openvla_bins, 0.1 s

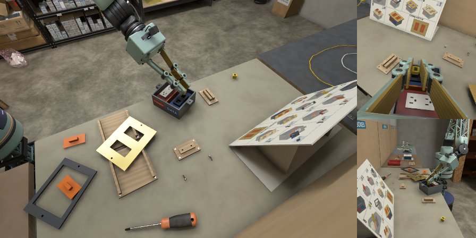R 14 -130 657, 67 72 18, -59 67 -46, 19. Base. Camera 570, -1 -57 -82

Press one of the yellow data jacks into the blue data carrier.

128 128 128 128 128 128 0 128 128 128
